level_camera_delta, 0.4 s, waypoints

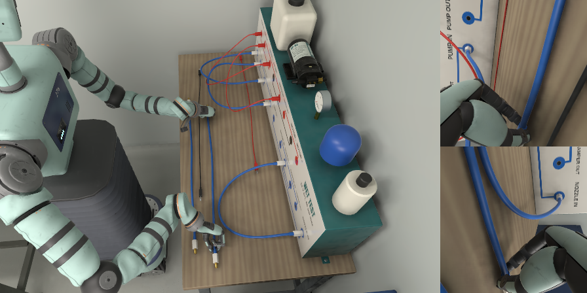R -14 998 287, 8 82 -57, 100 -5 8, 1, tips 12 28 105, 13 47 106, 6 37 62. L -51 998 860, -1 82 57, -100 5 -8, 2, tips 12 -28 105, 13 -47 106, 5 -36 62. Base. Camera 1011, 0 82 57, 100 0 0

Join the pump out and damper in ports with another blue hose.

R499491501500500500499t502510497i502489497m500500495 L499491499500500500498t501491498i501509497m501500495
